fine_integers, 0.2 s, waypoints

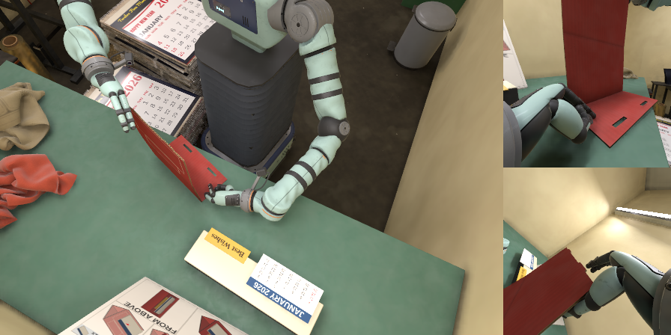R 596 95 286, 37 58 -73, 23 70 67, 79, tips 15 -6 104, 18 85 106, 3 86 106. L 528 246 10, -18 -80 -57, -87 40 -29, 0, tips 17 -37 68, 14 -40 105, 5 -36 63. Base. Camera 769 544 904, -36 -24 -90, -60 80 2
59640,9488,28613,5131,26410,9940,7851,1548,-577,10406,1777,8491,10559,324,8576,10568,52773,24650,1013,11082,-20685,9295,0,1732,-3731,6775,1443,-4018,10458,494,-3643,6278,0,0,0

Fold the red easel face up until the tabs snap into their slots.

57230,10980,28683,5445,27641,6718,7638,1525,-333,10464,1770,8497,10605,318,8572,10570,52603,24651,-138,11148,-20697,9099,0,1728,-3743,6781,1336,-3955,10473,483,-3662,6281,1,1,1
